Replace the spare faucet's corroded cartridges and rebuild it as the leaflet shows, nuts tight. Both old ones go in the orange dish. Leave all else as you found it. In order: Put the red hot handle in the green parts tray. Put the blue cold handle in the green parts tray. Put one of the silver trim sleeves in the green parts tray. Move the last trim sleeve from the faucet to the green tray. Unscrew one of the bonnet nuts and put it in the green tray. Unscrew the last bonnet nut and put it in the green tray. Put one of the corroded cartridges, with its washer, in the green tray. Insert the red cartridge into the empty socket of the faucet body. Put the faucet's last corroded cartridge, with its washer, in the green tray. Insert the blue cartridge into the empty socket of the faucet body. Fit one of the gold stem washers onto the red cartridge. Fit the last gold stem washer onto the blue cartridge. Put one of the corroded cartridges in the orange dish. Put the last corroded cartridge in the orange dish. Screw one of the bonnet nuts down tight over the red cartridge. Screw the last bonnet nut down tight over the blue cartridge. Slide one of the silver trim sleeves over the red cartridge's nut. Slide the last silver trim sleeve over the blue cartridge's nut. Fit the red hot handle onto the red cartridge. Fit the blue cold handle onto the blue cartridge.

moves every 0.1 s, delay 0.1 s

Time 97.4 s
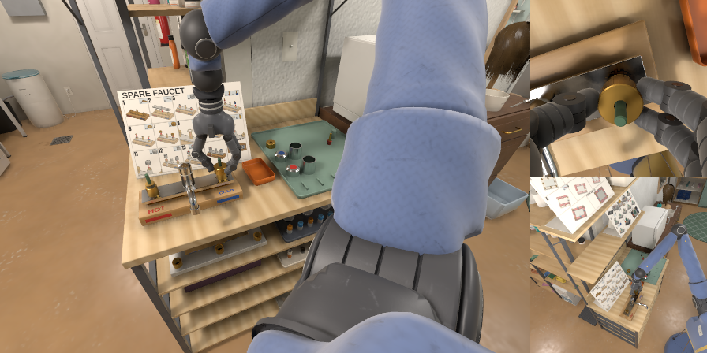C537 R466603398500600500599500512031t500472676i515525678m485525678e563466381 E444537

R500498497500453500500
R501498497500452500500
R501498498500452500500
R501498498500452501500
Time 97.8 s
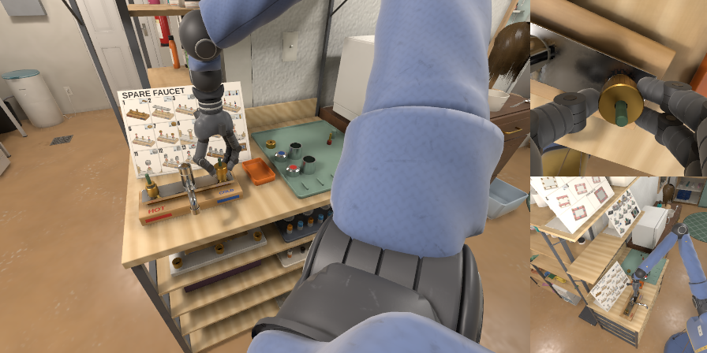C537 R466603398501600500567500574031t500472676i515526678m485526678e560462378 E444537

R501498498500453501500
R501498498500457500500
R501498498500474500500
R500498499500491500500
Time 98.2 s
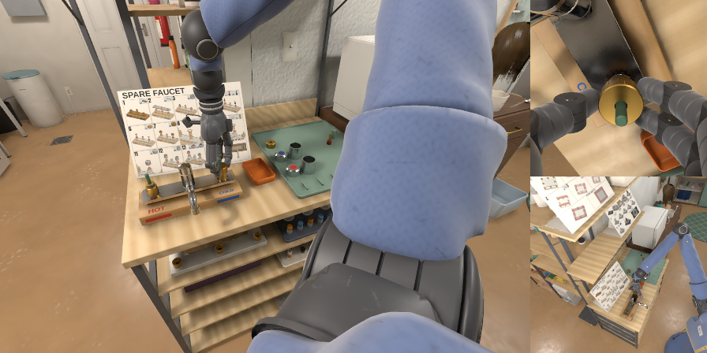C537 R466603398500600500509500600031t500472676i515526678m485526678e559458375 E444537

hold
hold
R500498498500501500500t500510497i500492498m500492498e504507506
R500498498500503500500t500503499i500498499m500497499e508513511
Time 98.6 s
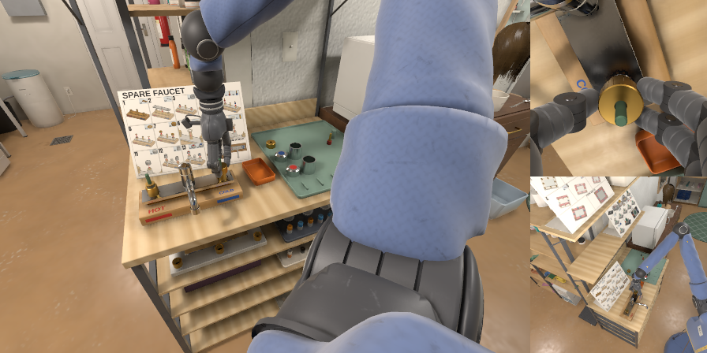C537 R466603398500600500506500600031t500472676i515526678m485526678e559458375 E444537

R500498499500510500500t500499500i500501500m500501500e511519515
R500498499500519500500t500498500i500502500m500502500
R500498498500532500500t500497500i500503500m500503500
R499498498500543500500t500496500i500505500m500505500
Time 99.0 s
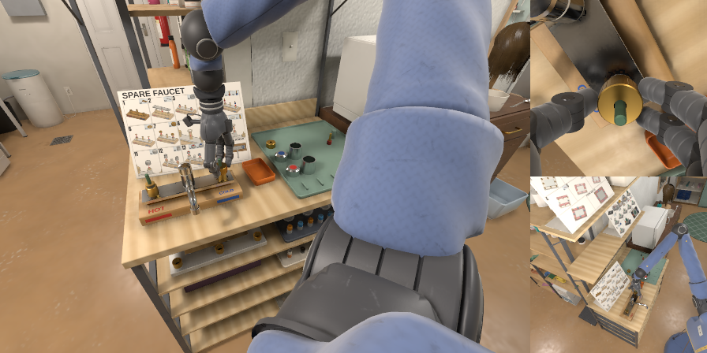C537 R466603398500600500527500596035t500470677i515528678m485528678e562463379 E444537

R500499498500548500500t500495500i500506500m500505500
R500499499500549500500
R500499499500549500500i500502500
R499498499500549500500
